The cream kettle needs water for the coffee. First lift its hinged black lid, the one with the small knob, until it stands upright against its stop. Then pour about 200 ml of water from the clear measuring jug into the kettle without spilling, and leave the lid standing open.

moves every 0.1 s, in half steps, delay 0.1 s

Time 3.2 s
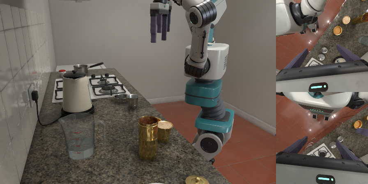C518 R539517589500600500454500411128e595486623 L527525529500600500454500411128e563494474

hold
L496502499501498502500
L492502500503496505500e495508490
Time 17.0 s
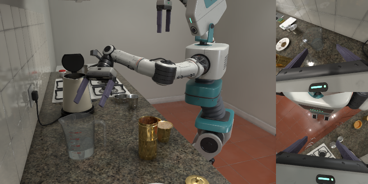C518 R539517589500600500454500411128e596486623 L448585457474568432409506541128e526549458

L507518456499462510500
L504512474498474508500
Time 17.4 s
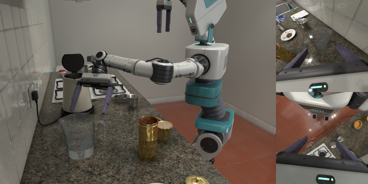C518 R539517589500600500454500411128e596486623 L449588450485567427402500520128e523548460

hold
L500500500500500500500
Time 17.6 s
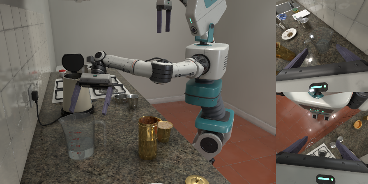C518 R539517589500600500454500411128e596486623 L449588450486567427402500519128e523548460

Le502490501
hold
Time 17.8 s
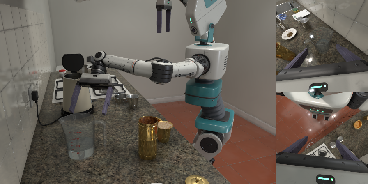C518 R539517589500600500454500411128e596486623 L449588450486567427402500519128e523547460

hold
hold
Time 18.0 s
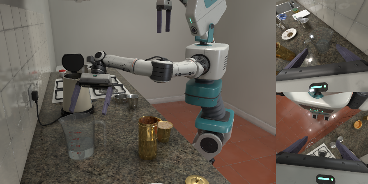C518 R539517589500600500454500411128e595486623 L449588450486567427402500519128e523547460

L498508493
L497518482498500501500
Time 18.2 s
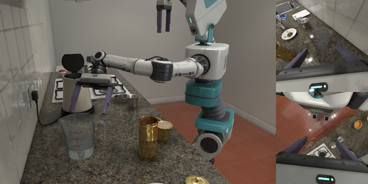C518 R539517589500600500454500411128e595486623 L449588449486567427402500519128e523547460

L493530469493500502500
L490540457491500502500
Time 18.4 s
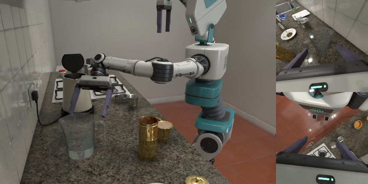C518 R539517589500600500454500411128e595486623 L449591446485565425402500519128e524548460

L486548448491502502500
L485552444491502502500
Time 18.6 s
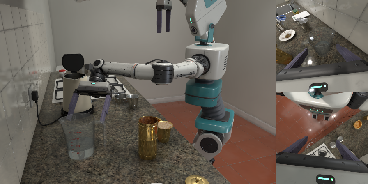C518 R539517589500600500454500411128e595486623 L447597440485562423402500519128e525550459

L487550444493500502500
L488544449493500502500
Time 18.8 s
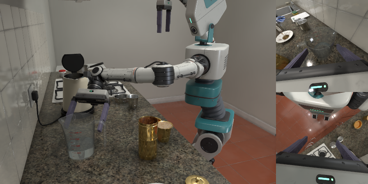C518 R539517589500600500454500411128e596486623 L446602434485560422402500519128e525551459

L490534455
L492526462498502501500
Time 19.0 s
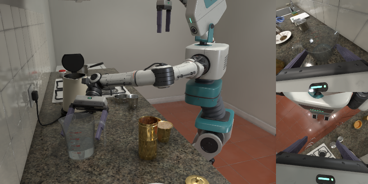C518 R539517589500600500454500411128e596486623 L445606429485558420402500519128e525552459

L495520474498502501500
L497514482
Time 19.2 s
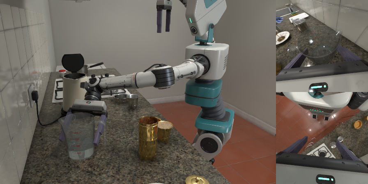C518 R539517589500600500454500411128e596486623 L444609426484558420402500520128e525553458

hold
hold
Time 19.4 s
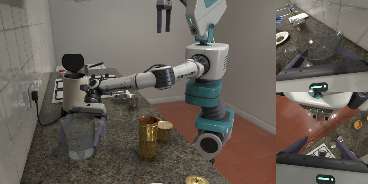C518 R539517589500600500454500411128e596486623 L444610425484557420402500520128e525553458

L500500500500500500460
L500500500500500500460
L500500500500500500460
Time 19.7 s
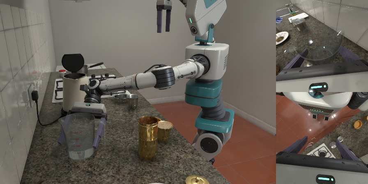C518 R539517589500600500454500411128e595486623 L444609425484557420402500520128e525553458

L500500500500500500460
L500500500500500500490
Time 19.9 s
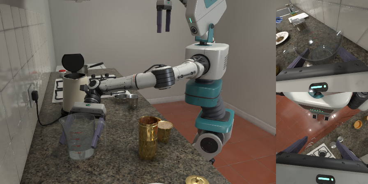C518 R539517589500600500454500411128e595486623 L444610425484557420402500520115e525553458

L500500500500500500490
L500500500500500500490
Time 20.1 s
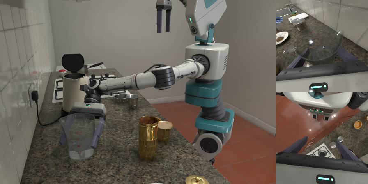C518 R539517589500600500454500411128e595486623 L444610425484557420402500520115e525553458

hold
hold
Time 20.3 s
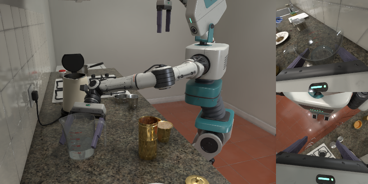C518 R539517589500600500454500411128e595486623 L444610425484557420402500520115e525553458

hold
hold
